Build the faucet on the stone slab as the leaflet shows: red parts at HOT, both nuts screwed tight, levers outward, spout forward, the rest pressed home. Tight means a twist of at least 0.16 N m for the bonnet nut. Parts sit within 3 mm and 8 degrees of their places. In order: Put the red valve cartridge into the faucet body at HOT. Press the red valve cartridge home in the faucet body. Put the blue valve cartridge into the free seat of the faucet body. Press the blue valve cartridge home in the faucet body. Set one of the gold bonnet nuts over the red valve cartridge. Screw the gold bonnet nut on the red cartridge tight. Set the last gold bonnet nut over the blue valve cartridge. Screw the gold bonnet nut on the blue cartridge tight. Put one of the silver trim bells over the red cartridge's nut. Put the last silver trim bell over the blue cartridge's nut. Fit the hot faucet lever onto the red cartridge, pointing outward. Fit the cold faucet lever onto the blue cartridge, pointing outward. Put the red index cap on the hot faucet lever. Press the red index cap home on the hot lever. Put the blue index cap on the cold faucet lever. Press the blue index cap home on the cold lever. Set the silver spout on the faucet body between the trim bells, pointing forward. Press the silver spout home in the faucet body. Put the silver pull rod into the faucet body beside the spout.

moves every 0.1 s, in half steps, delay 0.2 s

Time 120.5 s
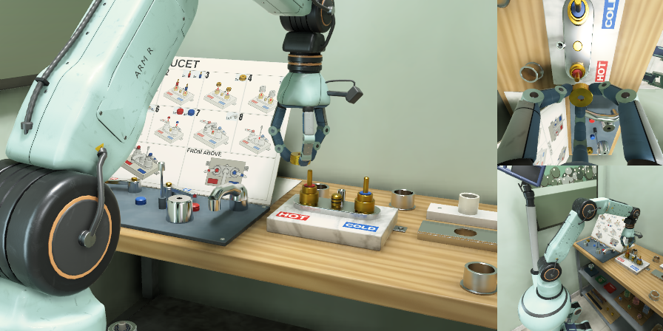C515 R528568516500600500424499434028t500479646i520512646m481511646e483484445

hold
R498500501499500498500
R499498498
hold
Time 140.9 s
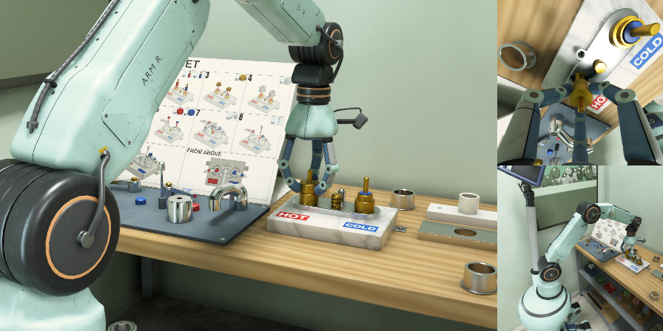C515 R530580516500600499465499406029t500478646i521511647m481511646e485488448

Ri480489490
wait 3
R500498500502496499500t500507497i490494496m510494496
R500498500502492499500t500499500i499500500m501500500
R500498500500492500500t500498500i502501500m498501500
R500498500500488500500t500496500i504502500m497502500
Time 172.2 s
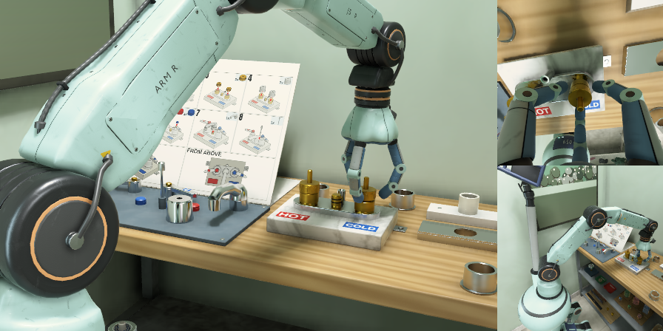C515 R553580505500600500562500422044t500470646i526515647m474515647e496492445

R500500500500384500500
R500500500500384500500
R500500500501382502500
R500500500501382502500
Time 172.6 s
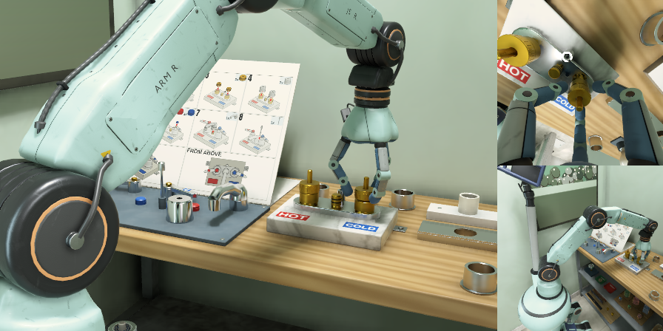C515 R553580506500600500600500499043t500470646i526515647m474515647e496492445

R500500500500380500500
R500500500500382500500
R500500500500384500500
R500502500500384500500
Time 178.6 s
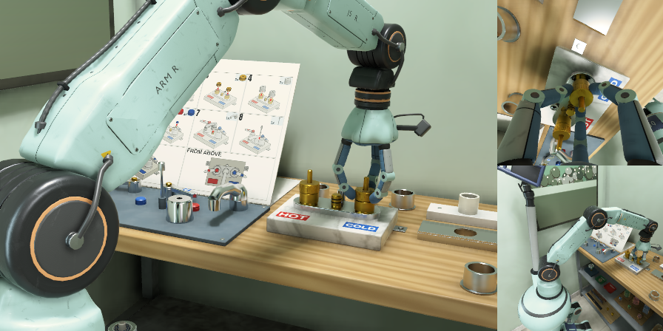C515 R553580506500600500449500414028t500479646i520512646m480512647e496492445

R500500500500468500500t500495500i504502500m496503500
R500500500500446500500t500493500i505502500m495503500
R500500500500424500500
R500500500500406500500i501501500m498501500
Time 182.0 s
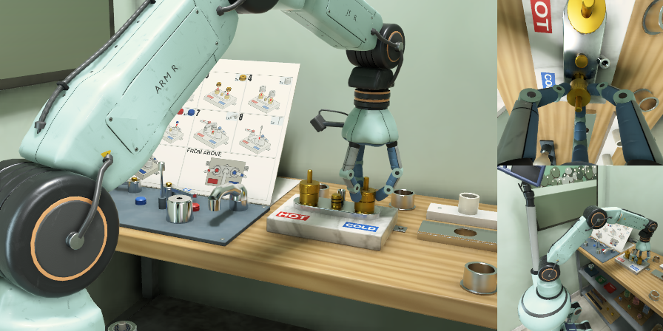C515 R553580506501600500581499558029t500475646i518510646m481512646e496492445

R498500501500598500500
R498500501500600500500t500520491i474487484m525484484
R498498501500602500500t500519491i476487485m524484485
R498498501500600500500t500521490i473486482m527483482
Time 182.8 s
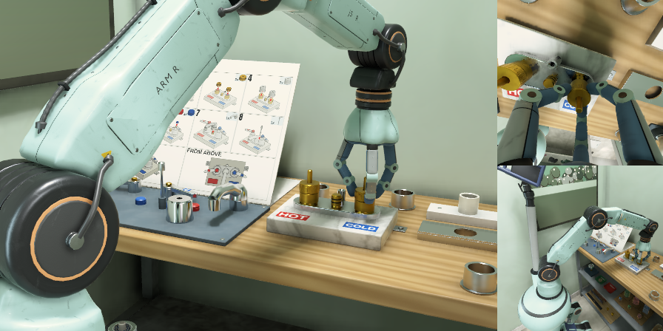C515 R553581505500600500568500427028t500477645i519507646m484516646e496492445

R499498503500554500500i466491478m525472478
Ri466495480m523469478
Ri466497480m522466478
Ri466499481m521465478
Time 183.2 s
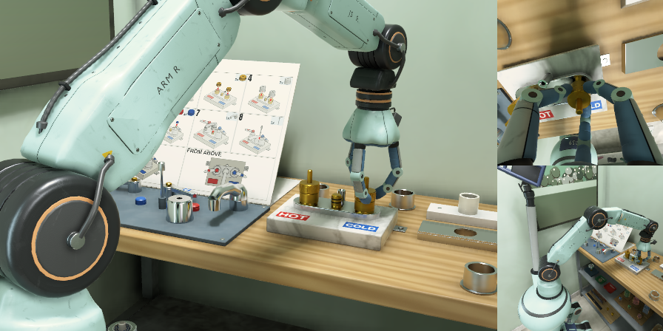C515 R554581505500600500535500406027t500478645i519503645m487520645e496492445

hold
R496498500500514500500t501522488i465501481m520463477
R496498500500538500500
R496498500500552500500t501523488i465503481m520462477
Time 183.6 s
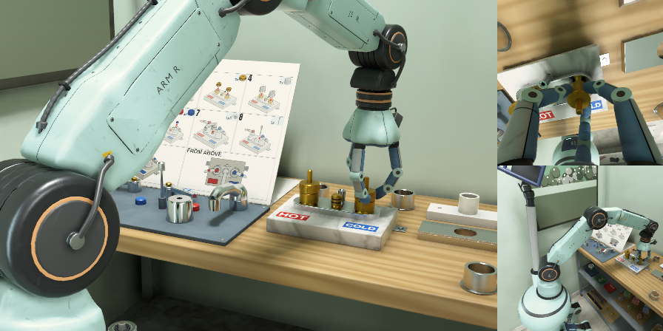C515 R554581505500600500531500405027t500478645i519503645m486519645e496493445

R494496501500558500500t501522488m519461476
R494498501500546500500t501523488i464505482m519460476
R494498501500524500500t501523488i465507482m517458476
Rt501523488i470502484
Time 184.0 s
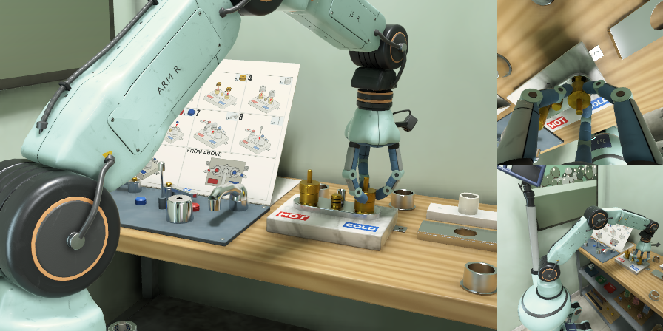C515 R555581505500600500495500400025t500479645i514507644m487521645e496493445

R489498504500502500500t501523487i472498484
Rt501523488i486486491
R492498507t501524487i498483497
Rt500513494i497494498m515479487
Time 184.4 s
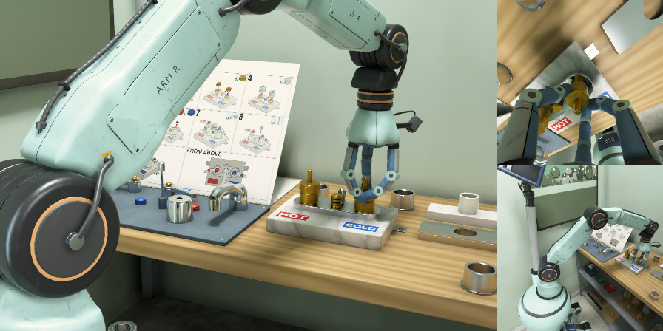C515 R554581505500600500492500400028t500477645i498521640m489519645e496492445

Rt500501500i499501499m500501500
Rt500499500i501502499m498502500
Rt500496500i502502499m495502500
Rt500493500i513501502m491501501
Rt500493500i520497504m487496501
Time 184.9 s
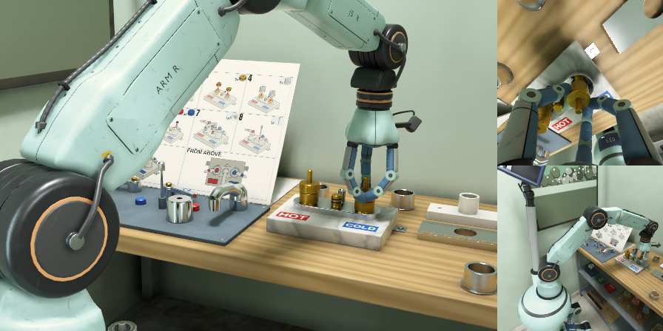C515 R554580505500600500492500400033t500475646i500524640m488523645e496492445

Rt500497501i526493506m487494502
Ri523493505m492494501
Ri512494503
Ri502497500m500498500
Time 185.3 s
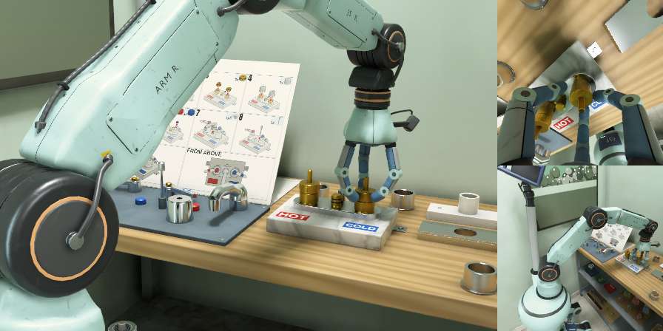C515 R553580506500600500492500400045t500469646i522520645m475518646e496492445

Ri497498500
hold
hold
R500500500500472500500
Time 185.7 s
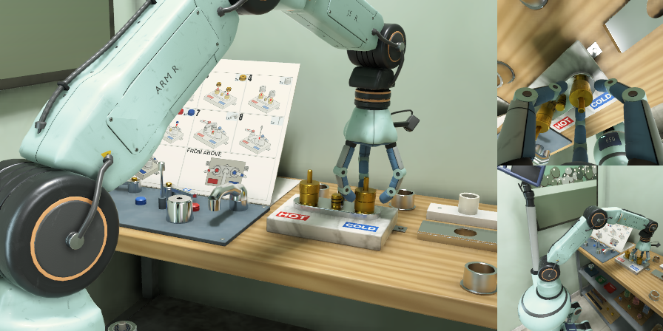C515 R553580506500600500492500400046t500469647i528516647m474515646e496492445

R500500500500444500500
R500498500500434500500
R500498500500438500500
R500500500500462500500
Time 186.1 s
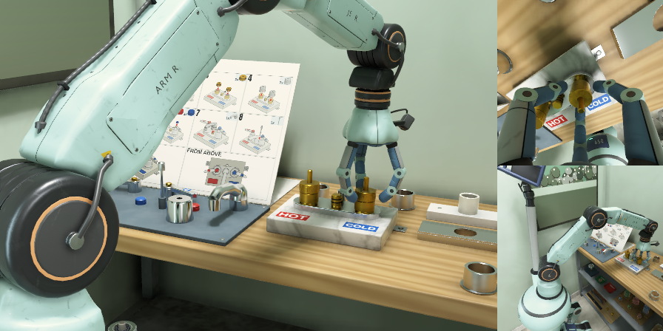C515 R553580506500600500519500402045t500469647i527516647m474515646e496492445

R500500500500486500500
hold
R500500500
Rt500505500i496497500m504498500
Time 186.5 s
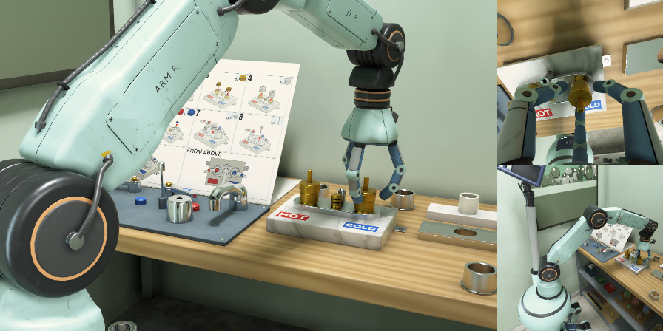C515 R553580506500600500541500409045t500469647i527516647m474515646e496492445

hold
Rt500505500i495497500m504498500
Rt500505500i495498500m504497500
Rt500505500i495498500m499500500
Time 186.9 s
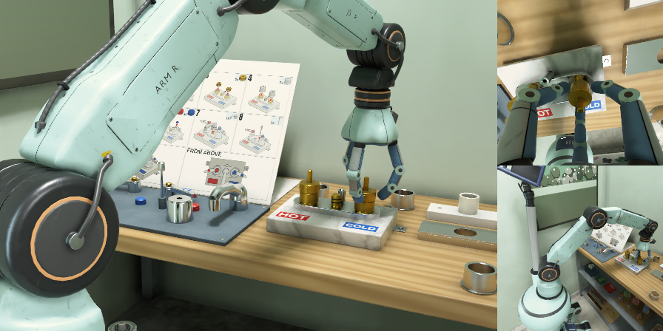C515 R553580506500600500541500409037t500474647i523513647m477514647e496492445

Rt500505500i495497500m499500500
Rt500501499i498499499m502499499
Rt500510496i488493494m515491494
Rt500515493i481489489m522487489
Rt500518492i478488488m524486488
R500500500500504500500t500519491i477488487m524486487
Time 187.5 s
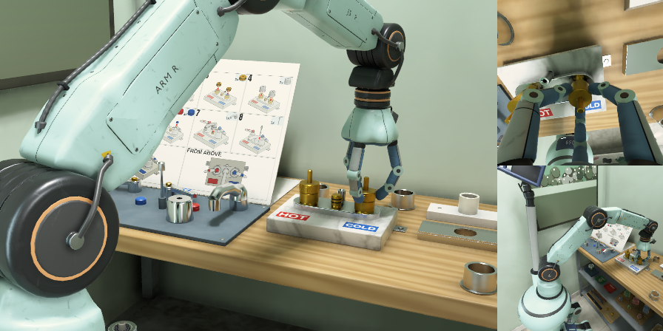C515 R553580506500600500541500409030t500478646i519511646m478513646e496492445

R500498500500528500500i477488486m525485486
R500498500500554500500t500519491i476488486
R500498500500564500500t500520490i473488484m526482484
R500498500500562500500t500522488i469489481m527479481
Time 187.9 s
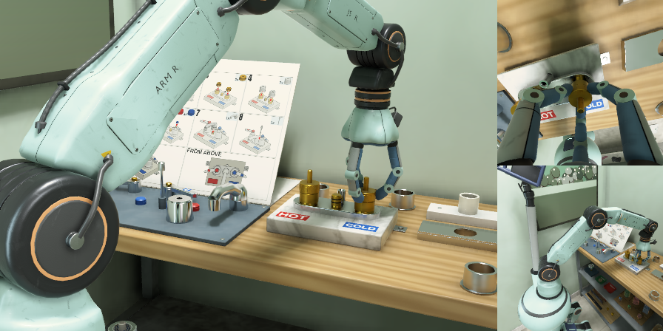C515 R553580506500600500522500402029t500479646i521508646m480515646e496492445

R500498500500540500500t500524487i465491479m527475479
R500498500499516498500i464493478m525472479
Ri463495479m523470480
hold
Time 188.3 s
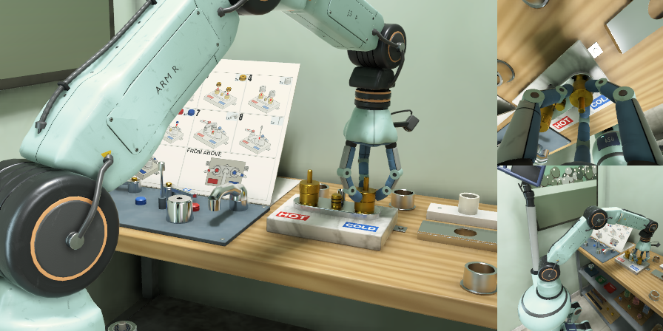C515 R553580506500600500493500400028t500480646i522504646m484518645e496492445

Ri463496479m523469479
Ri463496479m522468479
R497498499500508500500
R497498499500518500500t501524486i464496479m522467478
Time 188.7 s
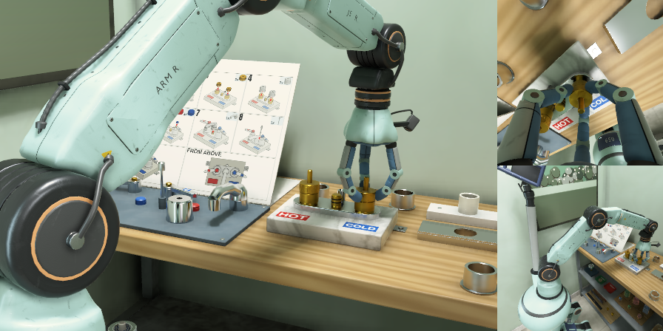C515 R554580506500600500493500400028t500479646i520506646m483518646e496492445

R497500499500526500500
R496500500500528500500t501524486i465498480m522466478
R497498502500522500500
R495498503500512500500t501524486i466500481m521464477
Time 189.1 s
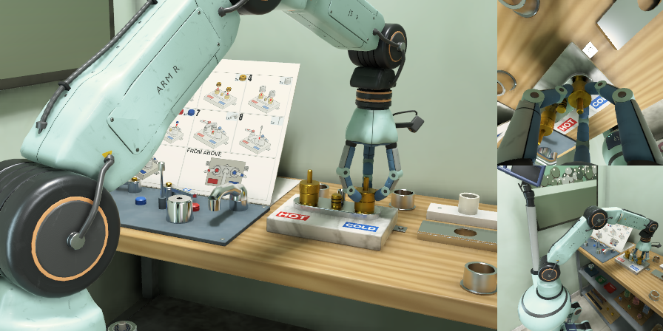C515 R554580505500600500478500402027t500479646i518506645m483518646e496492445

hold
Rt501524487i466501482m521462477
hold
Rt500513494i482497492m514479490
Rt500500499i500499500m501500500
Rt500498500i502501500m498501500
Rt500496500i502503500m496501500
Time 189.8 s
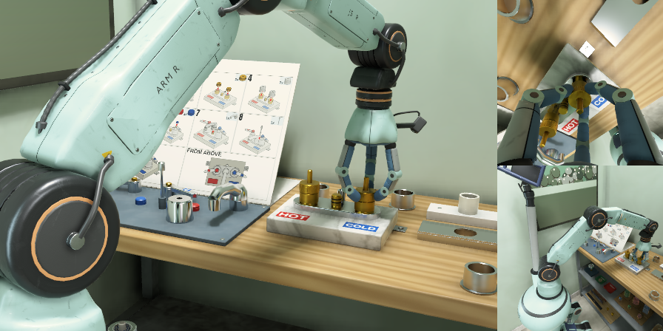C515 R554580505500600500474500403028t500479646i519505645m483519646e496492445

Rt500493500i505506500m492500500
Rt500493501i505508500m492500500
Ri505508500m495497500
Ri502506501
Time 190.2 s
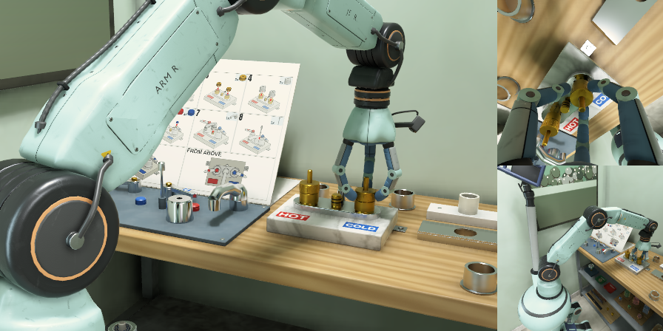C515 R553580506500600500473500404041t500472646i525510646m476520646e496492445

Ri500502500m499496500
hold
Ri499499500
hold
hold
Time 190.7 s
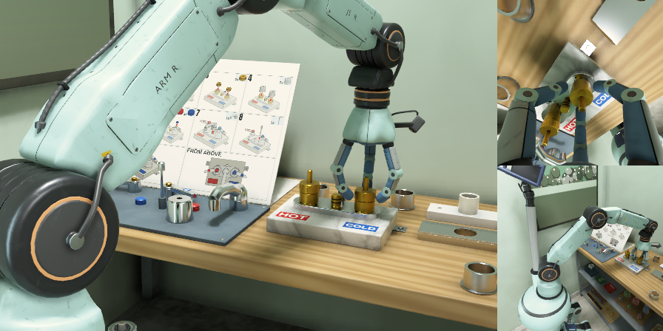C515 R553580506500600500473500404045t500470647i527515646m473515646e496492445

R500486500t500493500i505503500m495503500
R497466499500498500500
R488440500500484500500
R475422501501466502500t500498500
R453430503501438502500
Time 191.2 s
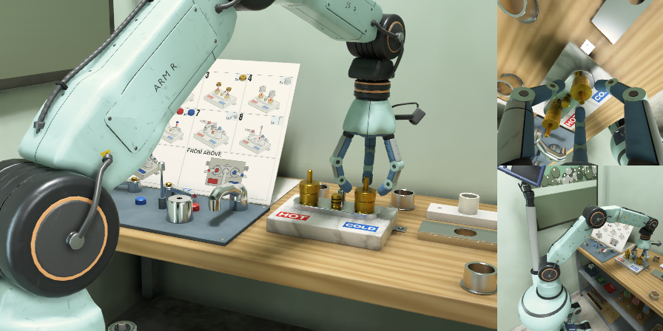C515 R552573506500600500478500403055t500464647i531518646m469518646e494490444

R434454502500416500500
R425478503500402500500
R426494505498400501500
R424500506498398501500
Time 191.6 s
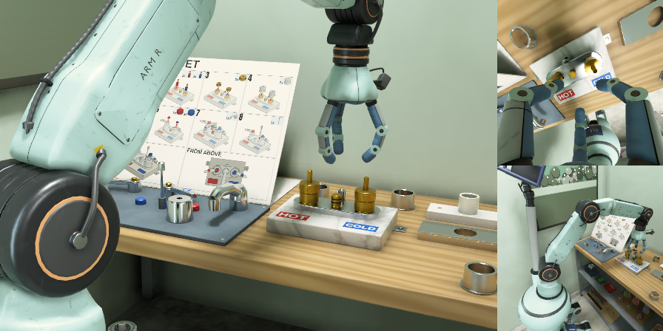C515 R540562506501600501534501406057t500463647i531518646m468518646e486482440

R423500504499396503500
R420500503501396502500
R423500504501398502500
R423500504498398501500
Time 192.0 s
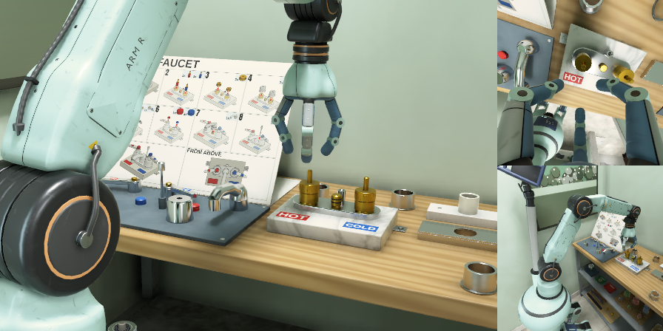C515 R523562507500600500590500456057t500463647i531518646m468518646e477476437

R424500506498398501500
R424500506501398502500
R425500503499398503500
R422500502499396503500
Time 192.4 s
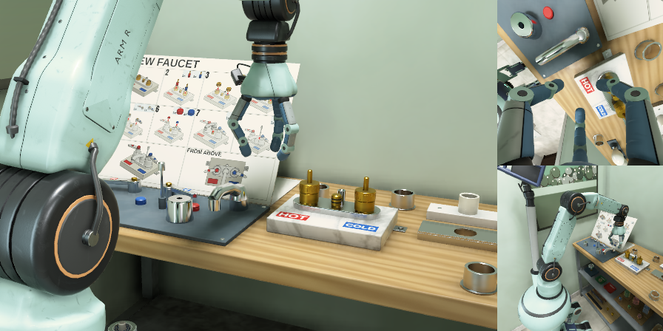C515 R506562509501600500595499531057t500463647i531518646m468518646e471473433

R424500506501398502500
R421506505500396500500
R423514504498396501500
R423540504499398503500
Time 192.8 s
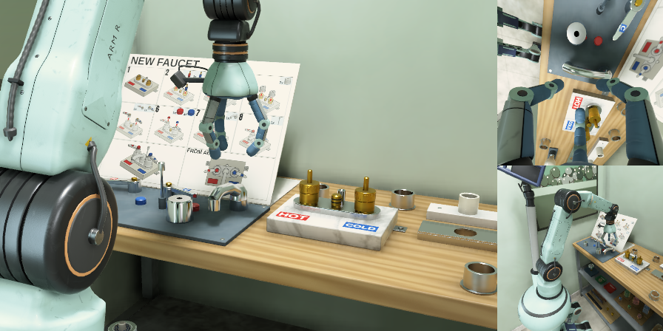C515 R489563510501600501547499588057t500463647i531518646m468518646e466470431

R426564505499402503500
R439570504500418500500
R455562503500436500500
R475536501501466502500
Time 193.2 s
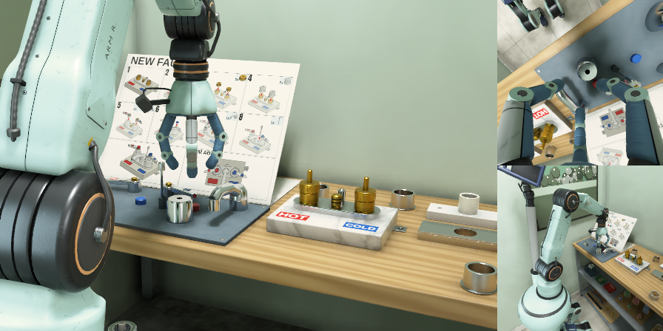C515 R474574511501600500478500597057t500463647i531518646m468518646e463471434

R490514499501486502500
hold
R500500500
hold
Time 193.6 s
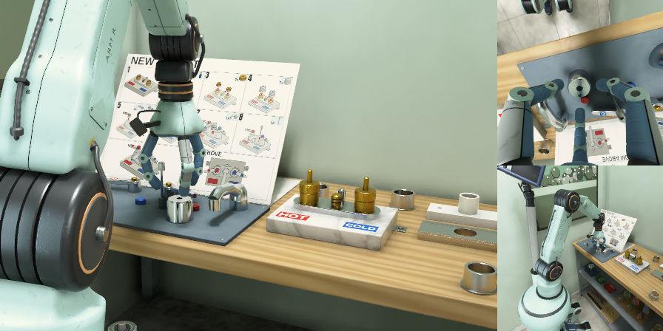C515 R471579511500600501462500592057t500463647i531518646m468518646e462472436

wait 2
R504502502
R507506503498502501500
R505522504
R501538502
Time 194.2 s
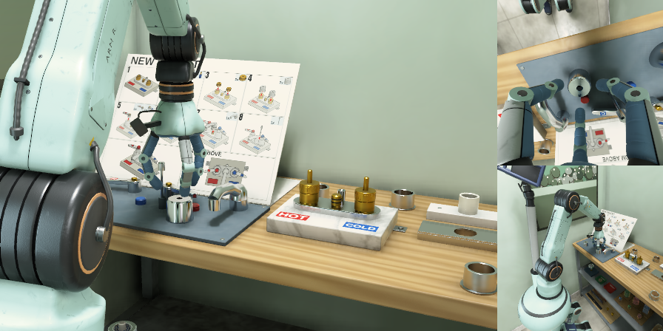C515 R471580511500600500463500593057t500463647i531518646m468518646e463473437

R500540500
R499528498
R499516498
hold
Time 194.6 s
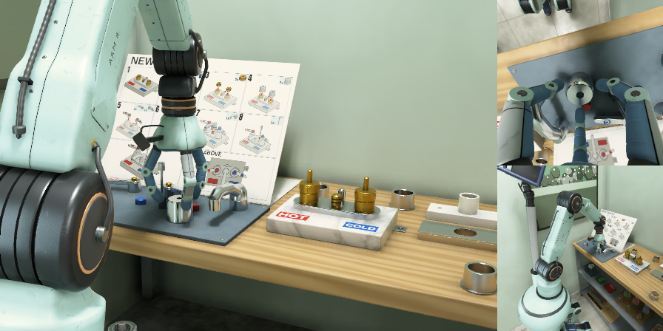C515 R471587511500600500463500593057t500463647i531518646m468518646e463475440

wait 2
Rt500505500i496498500m504498500
hold
Rt500505500m504498500
Rt500505500i496498500m504498500
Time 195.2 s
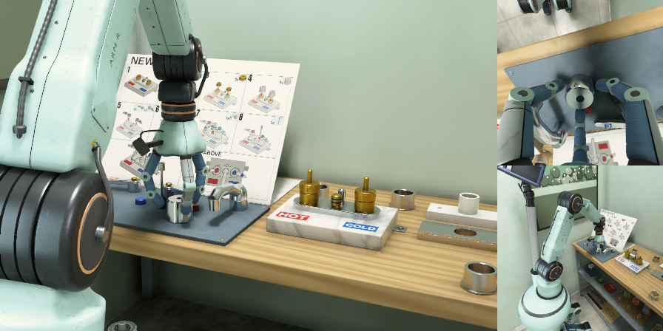C515 R471588511500600500463500593051t500467647i529517646m471517646e463475441

Rt500505500i496498500m504498500
Rt500505500m504498500
Rt500503499i497498499m503498499
Rt500509497i489493496m511493496
Rt500515494i481489492m518489492
Rt500517493i480488490m520488490
R501492502i480488491
R501480502
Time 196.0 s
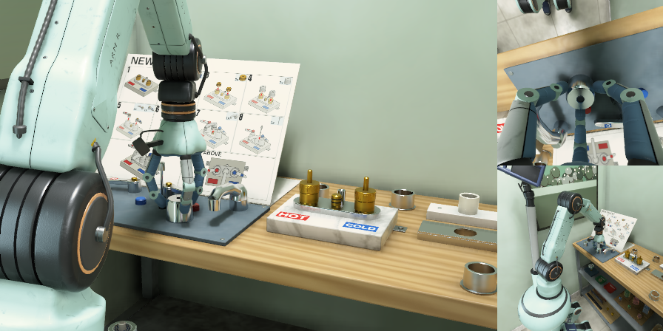C515 R471588511500600500463500593042t500472646i525515646m474515646e463475441

R504458500i481489491m519488491
R512432500
R534416503
R567410507
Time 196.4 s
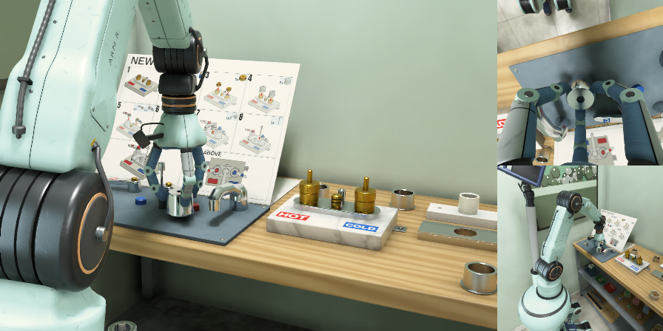C515 R472581511500600500463500593042t500472646i525515646m475515646e463473437

R596416508
R613426509
R623446510
R623480510499498498500
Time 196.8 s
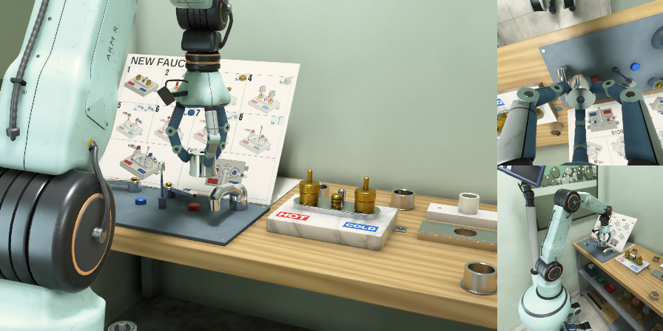C515 R488563513499600500463500593042t500472646i525515646m475515646e467472434

R621506511
R623520510
R606524509
R583522506
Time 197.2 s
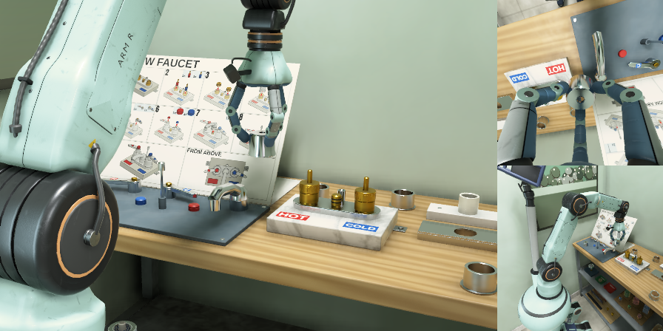C515 R514559515499600500462500592042t500472646i525515646m475515646e477479441

R550514505
R523506503
hold
R500500500
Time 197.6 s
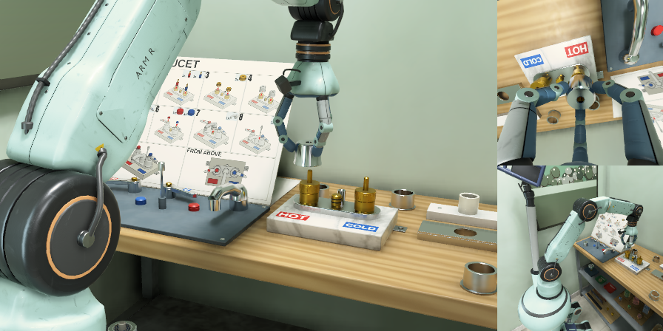C515 R530563516500600499462500592042t500472646i525515646m475515646e483484445

hold
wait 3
R497500499
R496504498
R498514497
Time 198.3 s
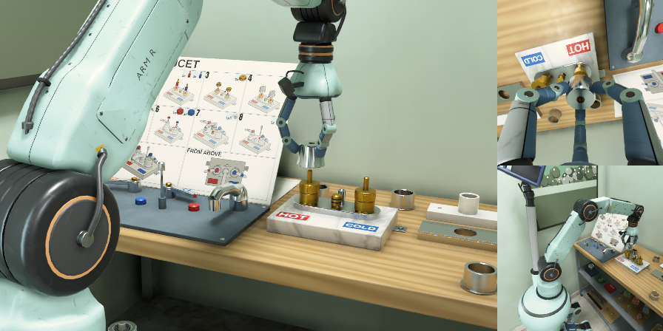C515 R530563516500600500462500592042t500472646i525515646m475515646e483484444

R499526498
R500534500
R500536500
R500534500
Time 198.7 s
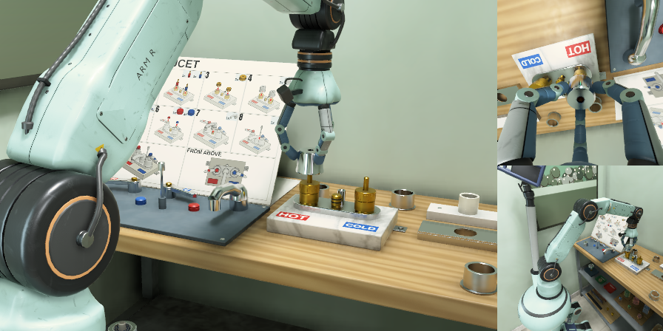C515 R530568515500600500462500592042t500472646i525515646m475515646e483484445

R500534500
R500536500
R500536500
R500526500
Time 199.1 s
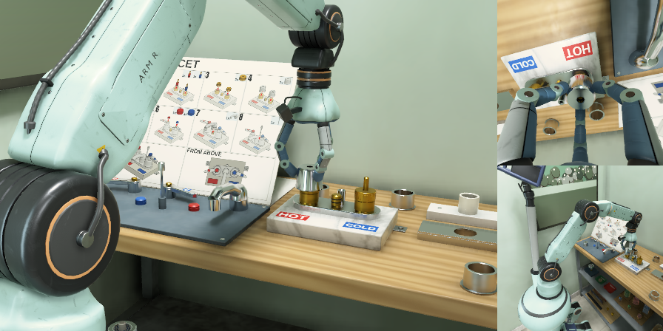C515 R530576515500600500462501592042t500472646i525515646m475515646e484486446

R500518500
hold
hold
hold
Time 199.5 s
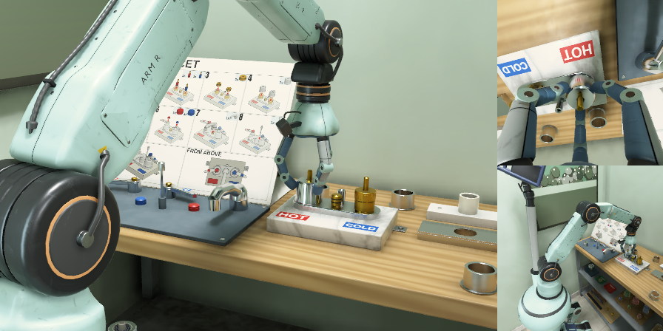C515 R530580515500600500462500592042t500472646i525515646m475515646e485487447

R500502500t500512496i486491494m515491494
Rt500504499i495497499m505497499
Rt500499500i501501500m499500500
Rt500497500i502502500m497501500
Rt500495500i504502500m496502500
Rt500493500i505503500m495503500
Ri504502500m496502500
Rt500497500m498501500
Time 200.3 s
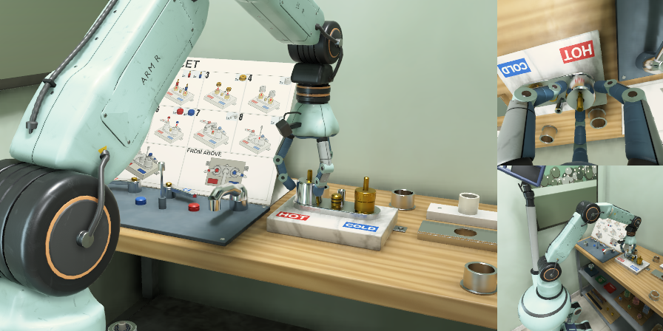C515 R530580515500600500462500592052t500466647i529517646m471517646e485487447

hold
hold
R500484500
R500466500
R498440501
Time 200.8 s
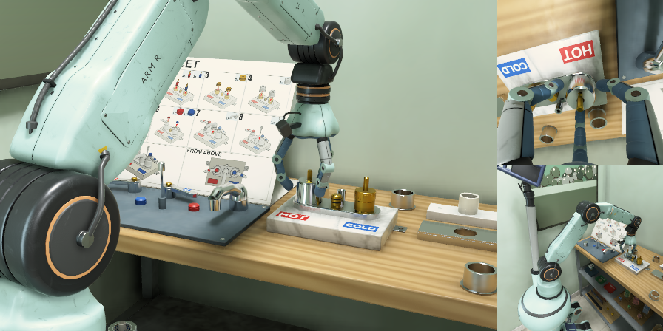C515 R530579515500600500462500592057t500463647i531519646m468518646e485487447

R492422502
R469430502
R442452504
R407476509500498500500
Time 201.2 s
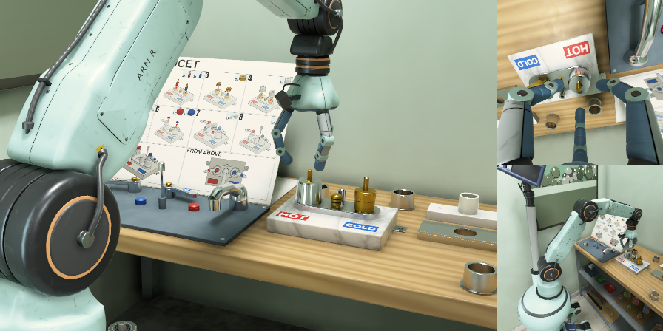C515 R527565516500600500462500592057t500463647i531519646m468518646e482483444

R382492510
R372500512
R369500511501498502500
R372500512
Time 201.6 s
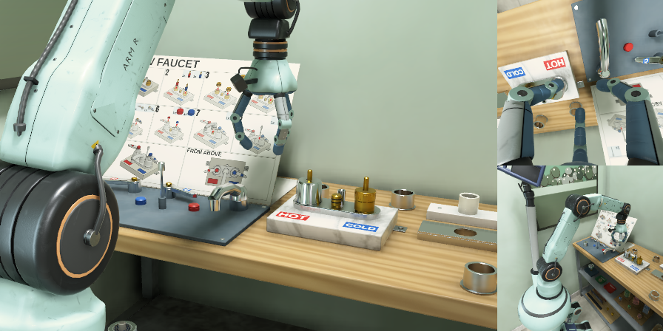C515 R503562518501600500461500592057t500463647i531519646m468518646e472477440

R369500511498498501500
R372502512
R370506513
R367518512501498502500
